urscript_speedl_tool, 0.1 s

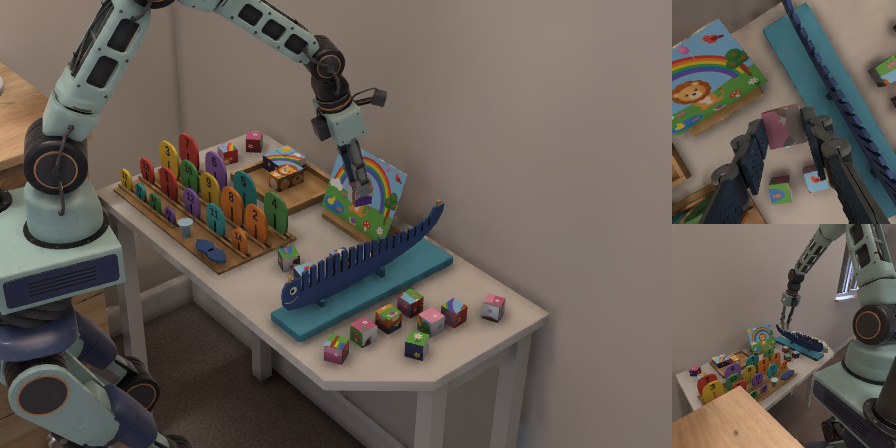R 57 1106 1820, 25 96 12, 41 0 -91, 35. Base. Camera 1312, 1 55 83, 100 -1 0

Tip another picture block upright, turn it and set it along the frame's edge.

speedl(in_tool([-0.127, -0.209, 0.202, -0.04, -0.01, 0.00]), a=5)
rq_move(209)
set_base([0.000, 0.000, 0.00])
